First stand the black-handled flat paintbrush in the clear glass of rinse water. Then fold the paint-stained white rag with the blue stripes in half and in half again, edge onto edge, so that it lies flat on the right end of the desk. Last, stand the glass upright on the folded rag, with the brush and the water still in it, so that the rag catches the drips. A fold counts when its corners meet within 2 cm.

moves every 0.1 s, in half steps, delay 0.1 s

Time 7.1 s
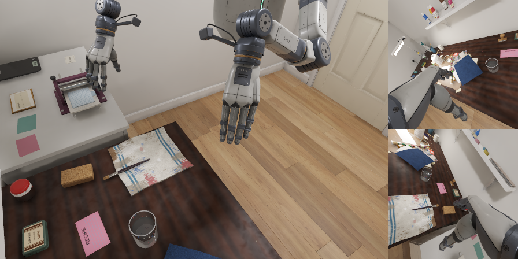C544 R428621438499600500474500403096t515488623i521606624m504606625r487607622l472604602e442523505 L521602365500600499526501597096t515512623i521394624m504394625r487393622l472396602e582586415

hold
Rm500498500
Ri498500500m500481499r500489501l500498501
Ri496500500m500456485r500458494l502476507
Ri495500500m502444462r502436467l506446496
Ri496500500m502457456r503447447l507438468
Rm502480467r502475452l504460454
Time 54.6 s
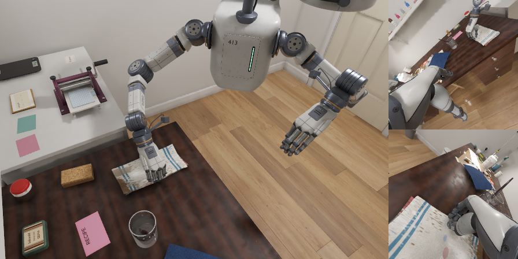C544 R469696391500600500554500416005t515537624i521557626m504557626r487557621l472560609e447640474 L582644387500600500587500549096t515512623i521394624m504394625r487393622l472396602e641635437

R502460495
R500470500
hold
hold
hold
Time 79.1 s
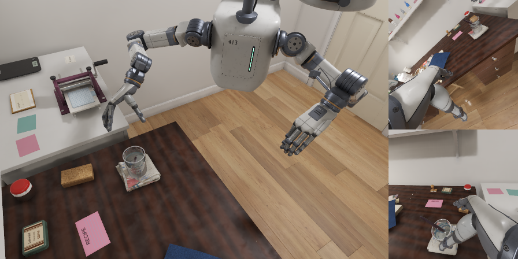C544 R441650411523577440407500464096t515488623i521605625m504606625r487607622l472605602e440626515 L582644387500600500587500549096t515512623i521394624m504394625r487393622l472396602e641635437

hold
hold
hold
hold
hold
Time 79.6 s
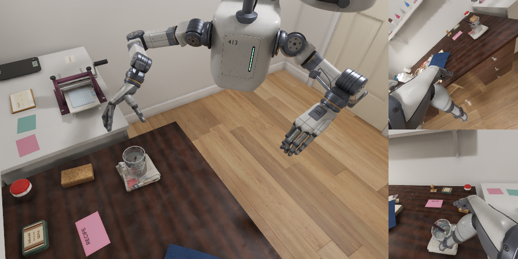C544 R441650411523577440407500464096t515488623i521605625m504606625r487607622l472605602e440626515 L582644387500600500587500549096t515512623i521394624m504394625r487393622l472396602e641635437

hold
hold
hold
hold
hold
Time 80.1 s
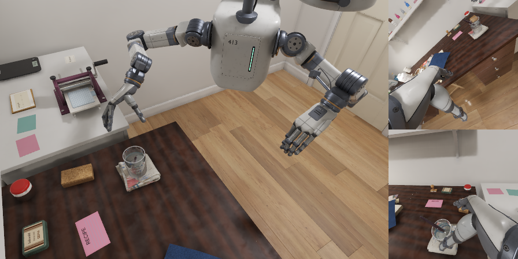C544 R441650411523577440407500465096t515488623i521605625m504606625r487607622l472605602e440626515 L582644387500600500587500549096t515512623i521394624m504394625r487393622l472396602e641635437

hold
hold
hold
hold
hold
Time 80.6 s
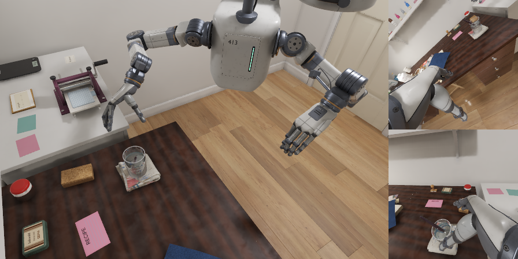C544 R441650411523577440407500464096t515488623i521605625m504606625r487607622l472605602e440626515 L582644387500600500587500549096t515512623i521394624m504394625r487393622l472396602e641635437

hold
hold
hold
hold
hold
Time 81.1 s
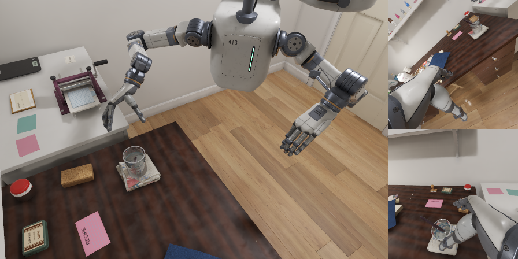C544 R441650411523577440407500464096t515488623i521605625m504606625r487607622l472605602e440626515 L582644387500600500587500549096t515512623i521394624m504394625r487393622l472396602e641635437

hold
hold
hold
hold
hold
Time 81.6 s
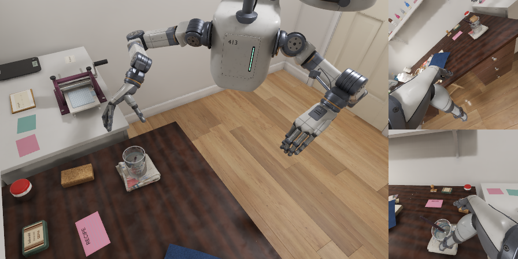C544 R441650411523577440407500464096t515488623i521605625m504606625r487607622l472605602e440626515 L582644387500600500587500549096t515512623i521394624m504394625r487393622l472396602e641635437

hold
hold
hold
hold
hold
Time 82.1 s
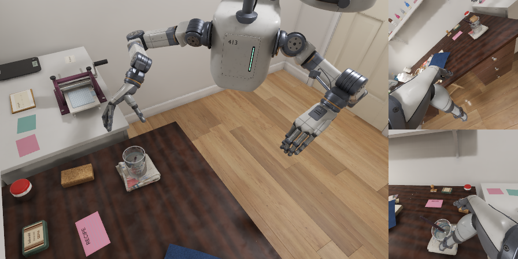C544 R441650411523577440407500464096t515488623i521605625m504606625r487607622l472605602e440626515 L582644387500600500587500549096t515512623i521394624m504394625r487393622l472396602e641635437

hold
hold
hold
hold
hold
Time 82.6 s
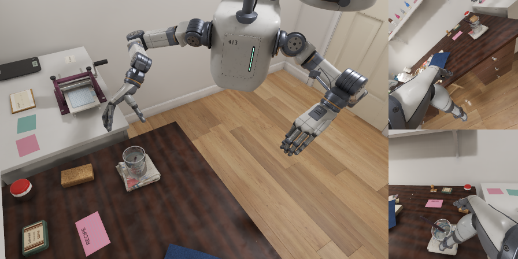C544 R441650411523577440407500464096t515488623i521605625m504606625r487607622l472605602e440626515 L582644387500600500587500549096t515512623i521394624m504394625r487393622l472396602e641635437

hold
hold
hold
hold
hold
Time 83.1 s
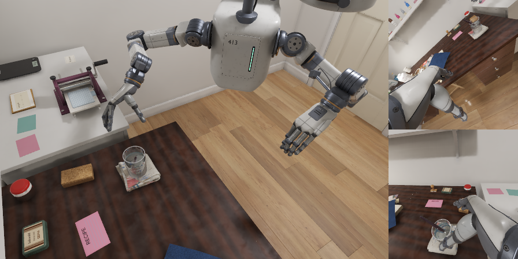C544 R441650411523577440407500464096t515488623i521605625m504606625r487607622l472605602e440626515 L582644387500600500587500549096t515512623i521394624m504394625r487393622l472396602e641635437

hold
hold
hold
hold
hold
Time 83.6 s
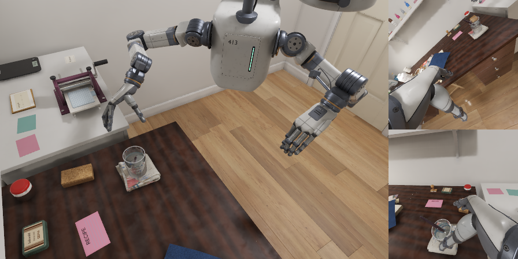C544 R441650411523577440407500464096t515488623i521605625m504606625r487607622l472605602e440626515 L582644387500600500587500549096t515512623i521394624m504394625r487393622l472396602e641635437

hold
hold
hold
hold
hold
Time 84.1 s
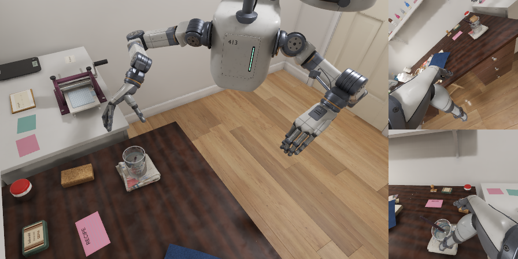C544 R441650411523577440407500464096t515488623i521605625m504606625r487607622l472605602e440626515 L582644387500600500587500549096t515512623i521394624m504394625r487393622l472396602e641635437

hold
hold
hold
hold
hold
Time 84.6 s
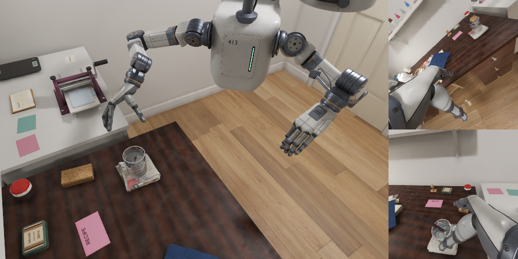C544 R441650411523577440407500464096t515488623i521605625m504606625r487607622l472605602e440626515 L582644387500600500587500549096t515512623i521394624m504394625r487393622l472396602e641635437

hold
hold
hold
hold
hold
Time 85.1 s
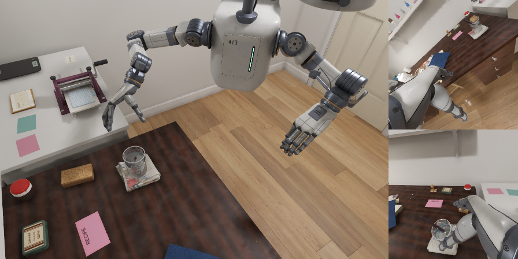C544 R441650411523577440407500464096t515488623i521605625m504606625r487607622l472605602e440626515 L582644387500600500587500549096t515512623i521394624m504394625r487393622l472396602e641635437

hold
hold
hold
hold
hold
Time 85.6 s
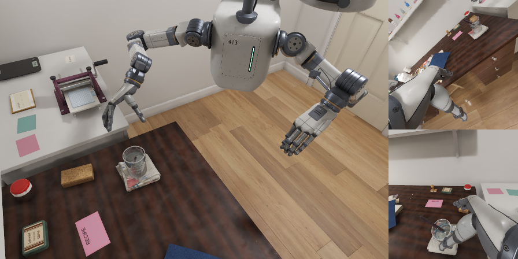C544 R441650411523577440407500464096t515488623i521605625m504606625r487607622l472605602e440626515 L582644387500600500587500549096t515512623i521394624m504394625r487393622l472396602e641635437

hold
hold
hold
hold
hold
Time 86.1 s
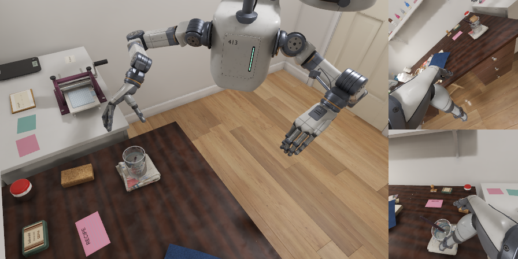C544 R441650411523577440407500464096t515488623i521605625m504606625r487607622l472605602e440626515 L582644387500600500587500549096t515512623i521394624m504394625r487393622l472396602e641635437

done
